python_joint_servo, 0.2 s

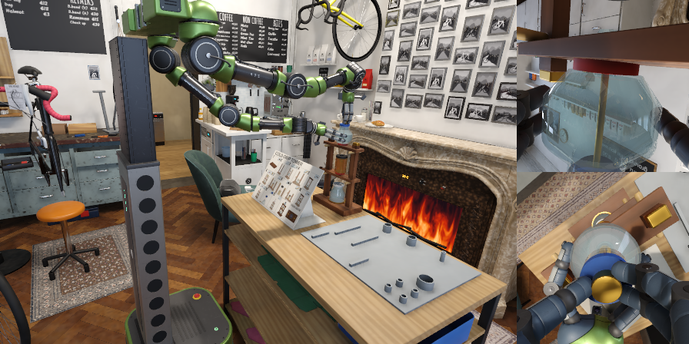R joints 4 70 36 34 -84 122, 833 -214 462, 2 0 -100, -55 -84 -1, 16, tips 0 -16 144, 12 16 146, -12 19 146. L joints -30 45 44 -70 -24 -26, 830 -213 383, 65 -73 -21, 75 67 0, 80, tips 0 48 145, 12 -50 146, -12 -49 146. Torso joints 796. Base. Camera -317 -1229 657, 51 80 -31, 85 -53 2
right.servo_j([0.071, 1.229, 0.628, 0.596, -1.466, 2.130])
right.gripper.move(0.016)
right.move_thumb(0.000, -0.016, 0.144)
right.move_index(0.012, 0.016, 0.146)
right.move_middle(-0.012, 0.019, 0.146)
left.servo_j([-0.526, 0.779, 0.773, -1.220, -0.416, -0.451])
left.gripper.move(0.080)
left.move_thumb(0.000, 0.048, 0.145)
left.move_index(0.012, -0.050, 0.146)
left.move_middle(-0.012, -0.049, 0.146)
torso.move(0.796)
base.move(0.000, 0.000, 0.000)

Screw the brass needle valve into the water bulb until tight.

right.servo_j([0.055, 1.152, 0.790, 0.471, -1.406, 2.402])
right.gripper.move(0.001)
right.move_thumb(0.000, -0.008, 0.141)
right.move_index(0.012, 0.009, 0.143)
right.move_middle(-0.012, 0.010, 0.143)
left.servo_j([-0.526, 0.777, 0.776, -1.215, -0.417, -0.455])
left.gripper.move(0.065)
left.move_thumb(0.000, 0.027, 0.143)
left.move_index(0.012, -0.030, 0.145)
left.move_middle(-0.012, -0.030, 0.145)
